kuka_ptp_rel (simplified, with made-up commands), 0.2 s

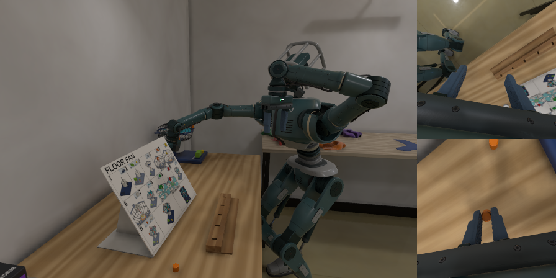R joints 93 21 -110 46 -89 75 -102, 658 -266 66, 16 -20 -97, -78 -62 0, 17. L joints 152 59 -125 107 -56 102 141, 369 301 331, 0 -1 -100, 99 16 0, 68. Torso joints 301. Base. Camera 914 1059 507, -34 -91 -23, -94 35 0

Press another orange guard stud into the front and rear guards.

R: PTP_REL {A1 5.87, A2 7.20, A3 -0.17, A4 10.67, A5 -0.07, A6 4.83, A7 6.70}
R: GRIP(0.0)
L: PTP_REL {A1 0.02, A2 0.08, A3 -0.01, A4 0.01, A5 -0.03, A6 0.02, A7 -0.04}
